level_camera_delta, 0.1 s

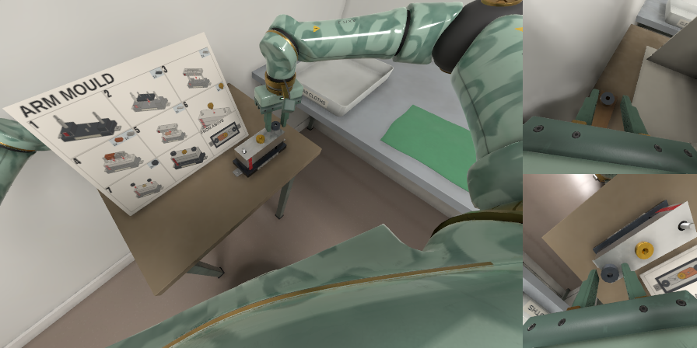R 42 387 399, 0 100 0, -92 0 -39, 39. L -435 415 404, 45 57 69, 84 1 -55, 37. Base. Camera 482, 0 86 51, 100 0 0

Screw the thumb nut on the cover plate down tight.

R500500500 L509510515498497500500 B500500500
